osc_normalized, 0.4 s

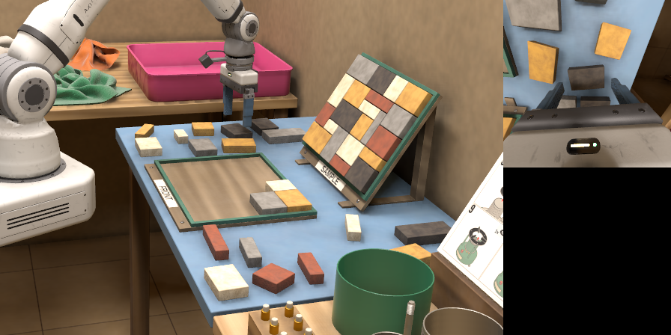R 646 25 53, 1 0 -100, 25 97 0, 91. Camera -619 -1353 661, 64 67 -37, 73 -68 5

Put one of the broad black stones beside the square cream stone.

[0.001, 0.002, -0.068, 0.000, 0.000, 0.000, -0.66]
